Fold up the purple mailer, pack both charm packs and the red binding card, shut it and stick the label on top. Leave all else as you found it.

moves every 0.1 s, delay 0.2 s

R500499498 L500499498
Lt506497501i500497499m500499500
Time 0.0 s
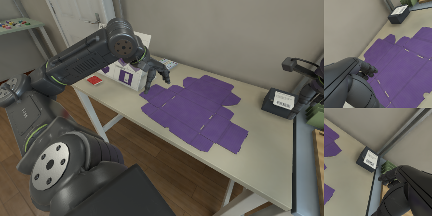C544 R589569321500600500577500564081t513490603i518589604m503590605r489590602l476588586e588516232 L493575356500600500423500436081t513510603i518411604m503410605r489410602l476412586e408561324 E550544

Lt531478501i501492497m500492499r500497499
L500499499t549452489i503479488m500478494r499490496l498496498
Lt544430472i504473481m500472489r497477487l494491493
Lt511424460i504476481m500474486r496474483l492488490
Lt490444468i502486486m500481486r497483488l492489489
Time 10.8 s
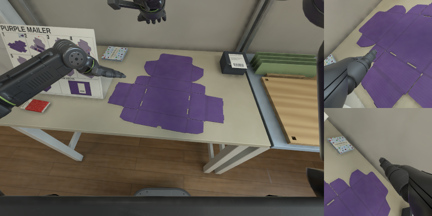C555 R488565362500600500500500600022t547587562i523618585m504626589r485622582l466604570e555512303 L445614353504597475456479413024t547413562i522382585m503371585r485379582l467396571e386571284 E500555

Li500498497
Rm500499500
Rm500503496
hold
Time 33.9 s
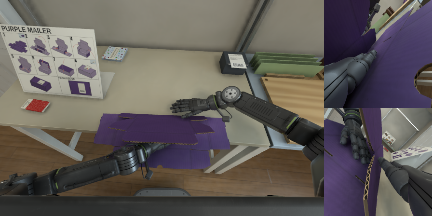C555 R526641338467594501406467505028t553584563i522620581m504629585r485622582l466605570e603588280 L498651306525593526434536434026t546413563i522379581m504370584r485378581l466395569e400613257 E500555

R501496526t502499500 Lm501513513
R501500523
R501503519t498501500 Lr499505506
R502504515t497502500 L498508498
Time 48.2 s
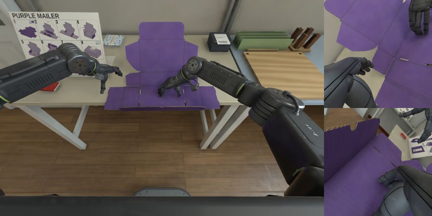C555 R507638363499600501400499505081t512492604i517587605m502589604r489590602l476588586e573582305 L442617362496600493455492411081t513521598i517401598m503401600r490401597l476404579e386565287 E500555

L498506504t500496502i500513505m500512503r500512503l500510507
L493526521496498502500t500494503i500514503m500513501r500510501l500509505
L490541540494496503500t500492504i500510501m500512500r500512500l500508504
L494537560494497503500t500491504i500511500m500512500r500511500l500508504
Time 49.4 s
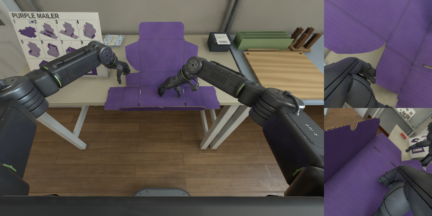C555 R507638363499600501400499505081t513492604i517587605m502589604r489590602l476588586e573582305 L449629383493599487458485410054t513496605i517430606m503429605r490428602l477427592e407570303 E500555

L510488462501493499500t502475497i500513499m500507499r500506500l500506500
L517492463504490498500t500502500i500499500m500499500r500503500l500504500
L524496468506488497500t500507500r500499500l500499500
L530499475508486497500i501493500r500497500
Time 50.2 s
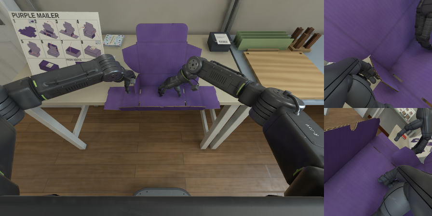C555 R507637363499600501400499505081t512492604i517587605m502589604r489590602l476588586e573582305 L463625365499600499482499402051t513492605i517428605m503429605r490429602l477427592e399571297 E500555

L533509507510489499500i501501500e530514514
L530511511509490499500
L527513513507492499500
L521514516506495500500i500501500
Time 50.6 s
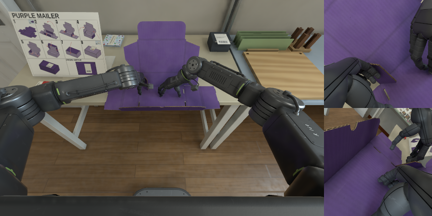C555 R507638363499600501400499505081t512492604i517587605m502589604r489590602l476588586e573582305 L475628367500599511496511401051t513492604i518428605m503429605r490429602l477427592e408577302 E500555

L515513515
L508509510503499500500
hold
L501501501
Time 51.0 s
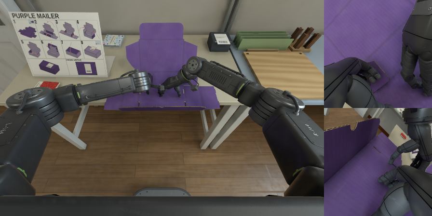C555 R507638363499600501400499505081t512492604i517587605m502590604r489590602l476588586e573582305 L480633372499599516500516401051t513492604i518429605m503429605r490429602l477427592e416580304 E500555

hold
hold
hold
hold
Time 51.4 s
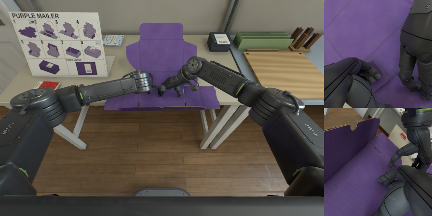C555 R507638363499600501400499505081t512492604i517587605m502590604r489590602l476588586e573582305 L481633372500599517500517401050t513492604i518429605m503429605r490429602l477427592e416581304 E500555

hold
L499499500
hold
hold
L500500500
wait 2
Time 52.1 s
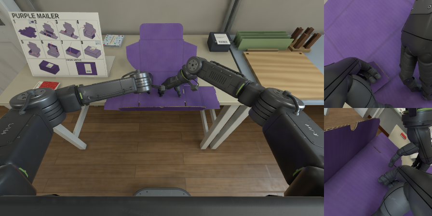C555 R507638363499600501400499505081t512492604i517587605m502590604r489590602l476588586e573582305 L481633372500599517500517401050t513492604i518429605m503429605r490429602l477427592e416581304 E500555

L496496495499500500500
L491491489497500500500
L482486484495503500500
L474484482493507501500
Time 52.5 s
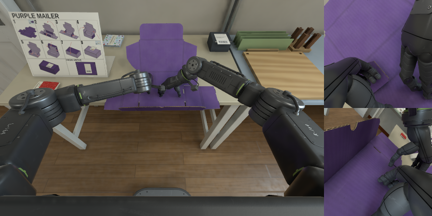C555 R507638363499600501400499505081t512492604i517587605m502590604r489590602l476588586e573582305 L480632371500599516500516401050t513492604i518429605m503429605r490429602l477427592e414580303 E500555

L464477473491511501500e457476484
L457466461489512501500e448468476
L455461447490512501500
L459465436492510501500
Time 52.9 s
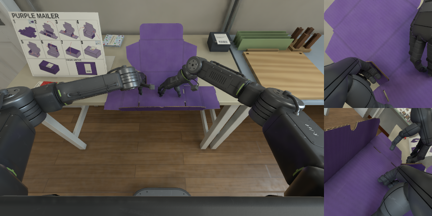C555 R507638363499600501400499505081t513492604i517587605m502590604r489590602l476588586e573582305 L469624362500600507490507401051t513492604i518429605m503429605r490429602l477427592e401573298 E500555

L464478424496509500500
L469492415500508500500
L476511422503508499500
L484528440504508499500
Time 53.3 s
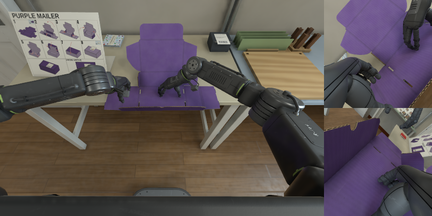C555 R507638363499600501400499505081t512492604i517587605m502589604r489590602l476588586e573582305 L456615338500600503479503402051t513492604i518429605m503429605r490429602l477427592e382566282 E500555

L492543464504507499500e487508471
L498552481503506499500
L500539501502503499500
L500516518501501499500
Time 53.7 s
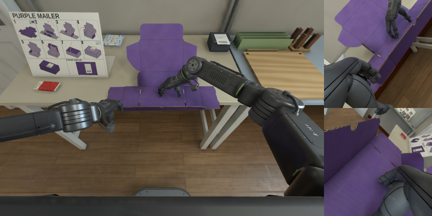C555 R507638364499600501400499505081t512492604i517587605m502589604r489590602l476588586e573582305 L452627323502600509471509405051t513492604i518429605m503429605r490429602l477427592e376569269 E500555

L501496531
L503488535500499500500
L508489535500497500500
L515491533501496500500
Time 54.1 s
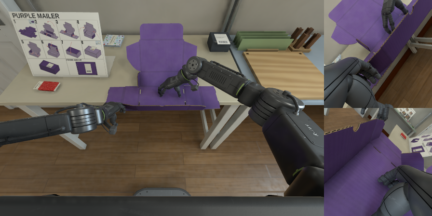C555 R507638363499600501400499505081t512492604i517587605m502589604r489590602l476588586e573582305 L452630331503600509470510405050t513492604i518429605m503430605r490429602l477427592e378570272 E500555

L522495528501496500500
L528497522502497500500
L532499514503497499500e524511527
L534500506504496499500
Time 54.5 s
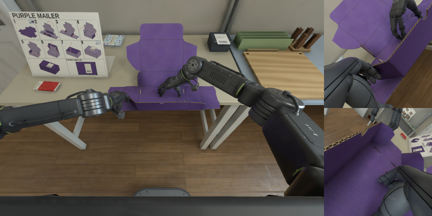C555 R507638363499600501400499505081t512492604i517587605m502589604r489590602l476588586e573582305 L458628341502599510474510404050t513492604i518430605m503429605r490429602l477427592e384573282 E500555

L532502499504495499500
L531504493503495500500
L528505488503495500500
L526507484503495500500
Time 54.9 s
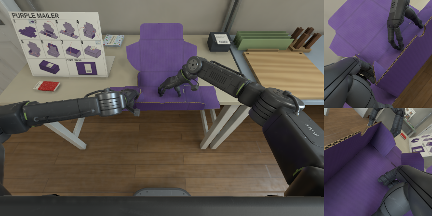C555 R507638363499600501400499505081t512492604i517587605m502589604r489590602l476588586e573582305 L469628342503599514480514403050t513492604i517429605m503429605r490429602l477427592e392577289 E500555

L522508482502495499500
L519509480501495499500
L513507484500496500500
hold
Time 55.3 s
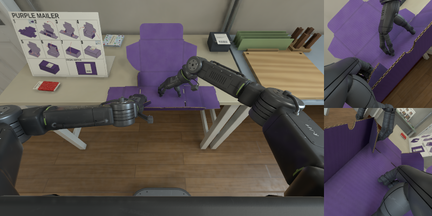C555 R507638363499600501400499505081t512492604i517587605m502589604r489590602l476588586e573582305 L477631336502599517486517402051t513492604i518428605m503429605r490429602l477427592e398584292 E500555

hold
Li500501500
hold
hold
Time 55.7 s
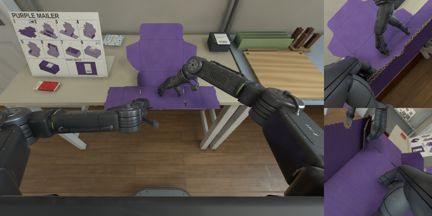C555 R507638363499600501400499505081t512492604i517587605m502589604r489590602l476588586e573582305 L479632334501599517488517402051t513492604i518428605m503429605r490429602l477427592e400586292 E500555

L494497507500502500500i500502500e494491500
L488493515500505500500e488485498
L480491520499506500500e481479495
L474491520498506500500
L466491517497507500500
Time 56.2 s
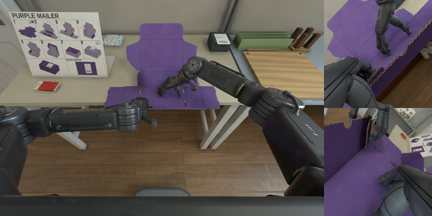C555 R507638363499600501400499505081t512492604i517587605m502590604r489590602l476588586e573582305 L476631337502599517485517403050t513492604i518429605m503429605r490429602l477427592e397582291 E500555

R502505498t500498500 L460490513495508501500t500503500i500497500m500497500r500497500l500497500
R502497499499501498500t500497499i501502499m501500501l500501500 L459474511490510503500t500509500i500491500m500492500r500491500l500493498
R506488500499503498500t500505500i500498500r500497500l500499501 L467458512486513504500t500514500i500486500m500487500r500486500l500490496
R527480501t500511500i500492500m501495501r500492500l500495503 L488452519488522504500t500515499i500488500m500485500r500487500l500491496
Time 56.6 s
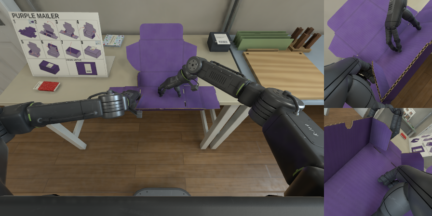C555 R507638363499600501400499505081t512492604i517587605m502590604r489590602l476588586e573582305 L465628342502599512476512404053t513493605i518428605m503428605r490428602l477425591e387573286 E500555

R552475499500506499500t500512501i500490500m501489501r500488500l500491505 L510458527493532503500m500489500
R573478496499518497500m500487500r500488500l500491504e557483477 L529470535498543501500i500495499r500494500l499494497
R581484494498533495500t501506500i500492499m500488500r500489500l501490504e563481469 L539480540500548500500l499496498
R576490498497544494500t500506499i500496500m500494500r500495500e555480468 L548492536500551499500
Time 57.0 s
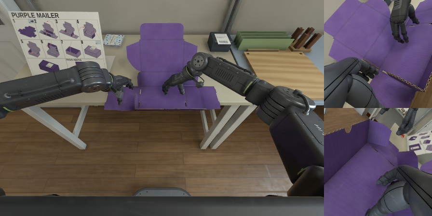C555 R521631363501600500401501514064t512502605i517576606m503580605r489578602l476580590e585578301 L463612351499600499444498417081t513509604i518414605m503411605r490413602l477415587e388562289 E500555

R566494503497549494500t500502498i500496500m500495500r500496500 L554503528501551499500
R555497514497549495500t500502500i500495500m500496500l500498500 L553515517501546499500
R547499523497547496500t501517499i500488499m500491499 L546528510501539499500
R536500527497540497500t500503500i500499500m500499500 L531549505500528499500
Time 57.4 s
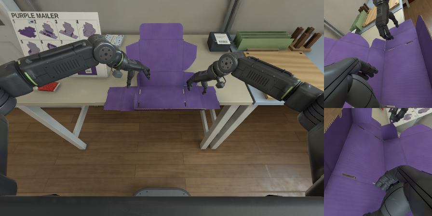C555 R543628363507600496419508558053t512507604i517572605m503573605r489572602l477574592e601572291 L477611361499600499410498457081t513510604i518412604m503411605r490410602l476413586e405564303 E500555

R525501525497532498500t500498500i500504500 L518564502501519499500
R513500516498519498500 L507561499501510500500e525531501
Rm500501500 L501546498e516521500
L499530498
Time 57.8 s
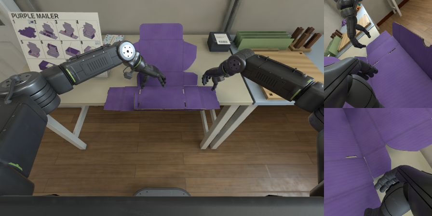C555 R555629371506599488453513587046t513511605i517569605m503571605r489572602l477573592e600571292 L487628363500600499401500489081t513510604i518412604m503411605r490410602l476412586e418575307 E500555

L499521498
R499500499 L500512498
L499508498
hold
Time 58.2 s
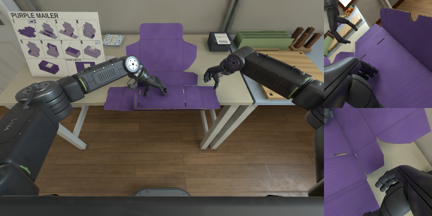C555 R556628373507599488457514589050t513508605i517571605m503571605r489572602l477573592e599571293 L488637364500600500400500491081t513510604i518412604m504411604r490410602l476412586e421578307 E500555

R500500500500501500500
R500500500 Lm500500502
hold
hold
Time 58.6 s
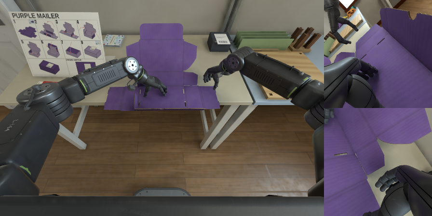C555 R556628373507599488458514589051t513508605i517571605m503571605r489572602l477573592e599571293 L488638364501600501400501491081t513510603i518412604m504411604r490410602l476412586e420579307 E500555

hold
hold
Lt499501500
R500500501 Lm499499502
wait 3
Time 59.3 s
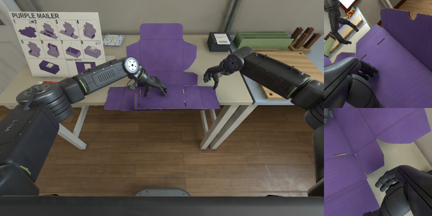C555 R556628373507599488458514589051t513508605i517571605m503571605r489572602l477573592e599571294 L488638364502600501400502491081t512511603i518412604m504411605r490410602l476412586e420579307 E500555

R498506511
R496511524500501501500
R495511538 Lt500499500
R493507543 Lt501499500
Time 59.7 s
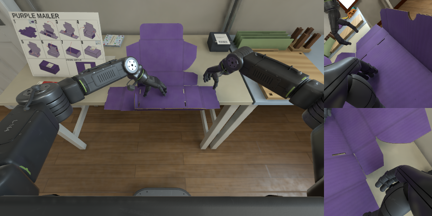C555 R555630377506599488458514590051t513508605i517571605m503571605r489571602l477573592e596572296 L488638364502600501400502491081t512511603i518412604m503411605r490410602l476412586e420579307 E500555

R485503534500501500500
R475503519e468498517 Lm499498501
R472502504 Lt502500500
R475500495
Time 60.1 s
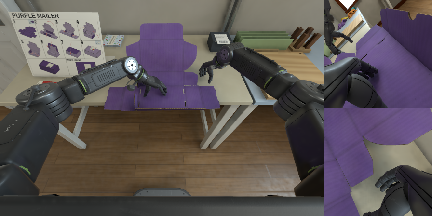C555 R551632388505599486459514590051t513508605i517571605m503571605r489571602l477573592e583573304 L488638364502600501400502491081t513510603i518412604m504411605r490410602l476412586e420579306 E500555

R485493485
R492487478501502500500
R495482470501504500500 Lt499500500
R493482465501506501500 Lt496499500
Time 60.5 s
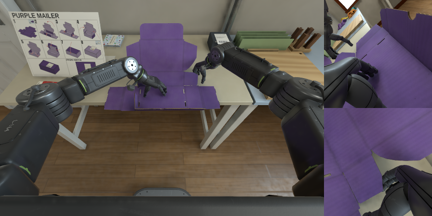C555 R544630385506599488459514590051t513508605i517571605m503571605r489571602l477573592e585572303 L488638364502600501400502491081t514510603i518412604m504410605r490410602l476412586e420579306 E500555

R486485465503509502500
R478490468505512503500i501499500
R471495474508514503500 Lt499499500
R467499481509515503500 Lt501500501
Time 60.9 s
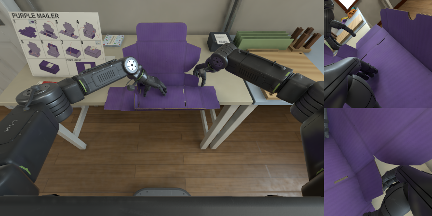C555 R540625374503600491469509594051t513508605i517572605m503571605r489571602l477573592e594571298 L488638364502600501400502491081t511510603i518412604m504411605r490410602l476412586e420579307 E500555

R464501489509514502500e488508506 Lt502500501
R464504496510513502500i501499500 Lm498499501
R465507502510512502500
R466510505510511501500 Lt501500500
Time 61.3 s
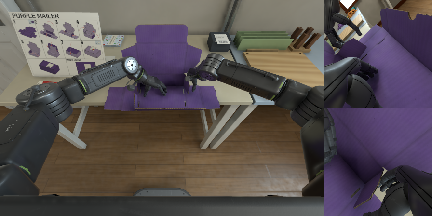C555 R528625369500600502485498599050t513508605i517570605m503571605r489571602l477573592e592574299 L488638364502600501400502491081t512510603i518412604m503411605r490410602l476412586e420579307 E500555

R468512509509510501500
R472515511507509500500i501501501 Lt502500500
R478517514506506500500
R484517514505503500500
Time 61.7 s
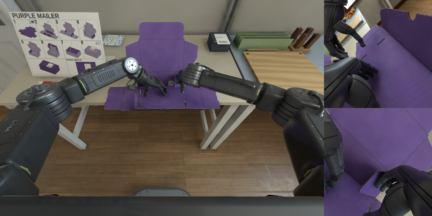C555 R517629372499599513498487599050t513508605i518570605m503571605r489571602l477573592e582579302 L488638364502600501400502491081t512510603i518412604m503411605r490410602l476412586e421579307 E500555

R491512510 Lm499499501
R496506505i500501500
hold
Ri500502499
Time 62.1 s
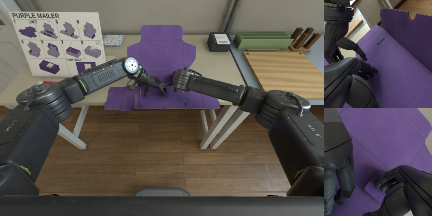C555 R513633376500599517501483599050t513508605i518570606m503571605r489571602l477573592e576583304 L488638364502600501400502491081t513510603i518412604m503411605r490410602l476412586e421579307 E500555

Lt501500500
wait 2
Ri500502500
hold
R502500501
Lt501499500
hold
R501501500
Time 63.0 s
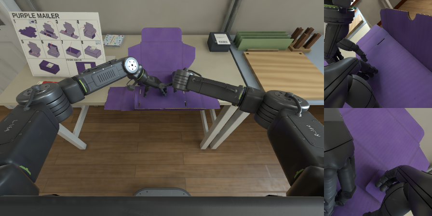C555 R513633376500598517501483598051t513508605i518571605m503571605r489571602l477573592e576583304 L488638364502600501400502491081t513510603i518412604m503410605r490410602l476412586e421579307 E500555

Lt501499500
Lt500498500
R501500500 Lt500498500
R505495496499500500500i499500500 Lt500497500m499500501
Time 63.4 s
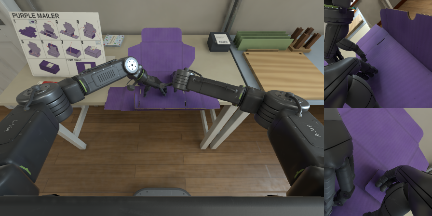C555 R513633376500598517501483598051t513508605i518571605m503571605r489571602l477573592e576583304 L488638364502600501400502491081t514509603i518412604m503410605r490410602l476412586e421579307 E500555

R510489490497499500500
R519484486495496500500e524485495 Lt500500501
R527482483493492500500 Lt499498501i500503501m500502500
R535478474491490500500 Lt499492502i500506502m500504501
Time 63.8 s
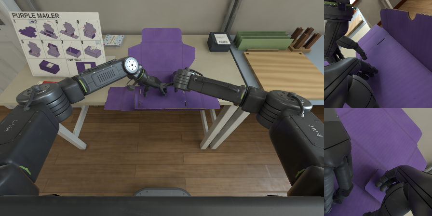C555 R515631374500599516500484599051t513508605i517571605m503571605r489571602l477573592e580581303 L488638364502600501400502491081t514508603i518412604m503410605r490410602l476412586e421579307 E500555

R538474460490489499500 Lt499488502i500508502m500505501
R539468451490490499500i501499500 Lt499488503i500504501m500504501
R538465447492491499500 L500507498t500493502i500501500m500503501
R535474438496493499500e548478460 Lt500497501i500498499m500502501
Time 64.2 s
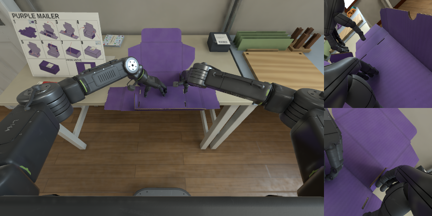C555 R526623363499600507489493599051t513508605i517571605m503571605r489571602l477573592e596574295 L488638364501600500400501491080t513506604i518417606m504411604r490410602l476412586e421579307 E500555

R530487427500493500500 Lt500499500i500498499m500501501
R524502421504493501500 Lt500501500i500497499
R519509425506493502500 Lt500501500
R512524444508494502500 Lt500501500m500500501
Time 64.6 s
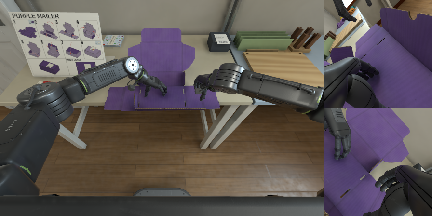C555 R538615342499600504480496598051t513508605i518571605m503571605r489571602l477573592e612568279 L488638364501600500400501491080t513506604i517415605m503411604r490410602l476412586e421579307 E500555

R506540465509494502500 Lt500501500i500498500
R501551482509494503500 Lt500502499
R500552492507495503500
R500533505505497502500e497512499
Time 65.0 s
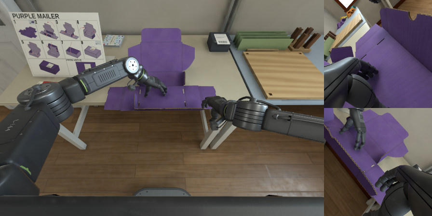C555 R542624324496599515473485595051t513508605i518571605m503571605r489571602l477573592e618571266 L488638364501600501400501491081t512507604i518412605m503412604r490410602l476412586e421579307 E500555

R500509519
R499490530501501500500
R497484534500502500500
R492485534500503500500
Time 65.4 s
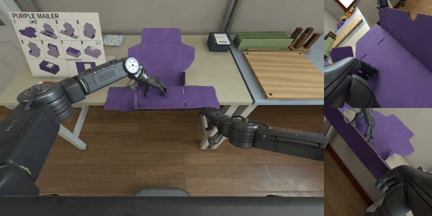C555 R542634327493598520470479593050t513508605i518571605m503571605r489571602l477573592e617574267 L488638364501600501400501491081t512508604i518412605m503412604r490410602l476412586e421579307 E500555

R485487532500504500500
R477490527501503500500
R472494521503502501500
R469498513505500501500i500501500e480512523
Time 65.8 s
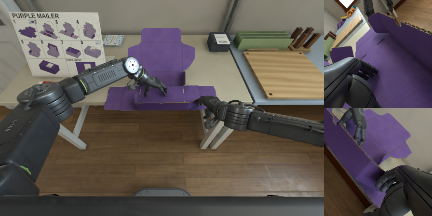C555 R538629340494598520474479594050t513508605i518570605m503570605r489571602l477573592e613575275 L488638364501600501400501491081t513508604i518412605m503412604r490410602l476412586e420579307 E500555

R468501505507500502500i500502500
R468503498507501501500
R470506493506502501500
R472508489505502501500i500502500
